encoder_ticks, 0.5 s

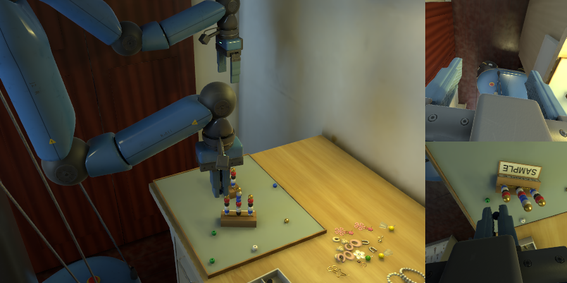R joints 9 0 113 0 -113 -91, 418 -267 122, 0 0 -100, 99 -13 0, 10. L joints -1 38 70 0 -108 1, 645 204 197, 0 0 -100, 0 -100 0, 94. Torso joints 704. Base. Camera 141 -957 695, 30 80 -51, 93 -37 -3
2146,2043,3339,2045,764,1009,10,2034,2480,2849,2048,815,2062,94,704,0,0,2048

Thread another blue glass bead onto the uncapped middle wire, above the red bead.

1969,2148,3242,2050,756,1124,8,2034,2480,2849,2048,815,2062,94,704,0,0,2048
